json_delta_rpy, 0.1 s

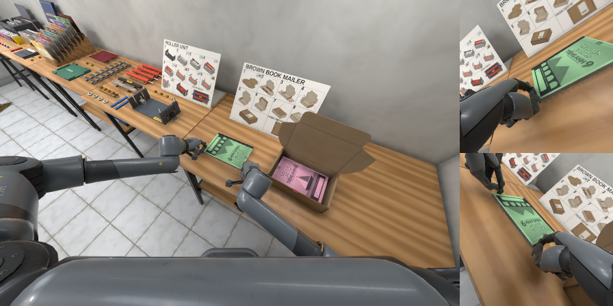R 445 -73 8, 3 4 -100, 99 -11 2, 0, tips 35 78 95, 29 106 121, 6 40 65, -13 37 60. L 571 154 10, 0 -5 -100, -94 34 -2, 0, tips 35 -78 94, 29 -101 122, 6 -40 65, -13 -37 59. Base. Head 0 54. Camera 121 0 646, 59 0 -81, 0 -100 0

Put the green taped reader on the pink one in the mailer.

{"right": {"position": {"x": 1.3, "y": -0.5, "z": -0.2}, "index": {"index_x": -0.2, "index_y": 1.7, "index_z": -0.8}}, "left": {"position": {"x": -1.8, "y": 0.7, "z": 0.1}, "rotation": {"roll": 0.0, "pitch": 0.1, "yaw": 0.3}, "index": {"index_x": -0.1, "index_y": -1.1, "index_z": -0.2}}}
